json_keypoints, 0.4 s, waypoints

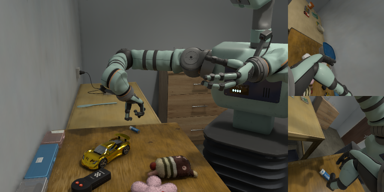R 304 -361 46, 0 0 -100, -97 24 0, 18, tips 13 18 91, 14 61 92, 6 37 63. L 450 -29 297, 41 -90 14, -87 -34 37, 81, tips 13 10 103, 18 -89 104, 3 -89 105. Camera 1019 190 397, -78 -56 -27, -58 81 0
{"right": {"points": [303.7, -361.9, 165.8, 321.9, -366.0, 45.7, 285.3, -357.0, 45.8], "thumb": [13.5, 18.4, 90.6], "index": [14.1, 60.8, 91.6], "middle": [5.6, 36.7, 62.5]}, "left": {"points": [400.3, 79.0, 279.7, 406.6, -45.9, 315.4, 493.6, -11.6, 278.5], "thumb": [12.7, 10.2, 103.3], "index": [17.8, -89.0, 104.3], "middle": [3.4, -89.4, 105.3]}}

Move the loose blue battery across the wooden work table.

{"right": {"points": [305.9, -369.6, 114.7, 324.3, -374.0, -5.3, 287.5, -365.5, -5.3], "thumb": [13.5, 18.3, 90.6], "index": [13.8, 60.8, 90.8], "middle": [5.6, 36.6, 62.5]}, "left": {"points": [400.5, 79.3, 279.4, 406.7, -45.7, 315.3, 493.8, -11.4, 278.5]}}
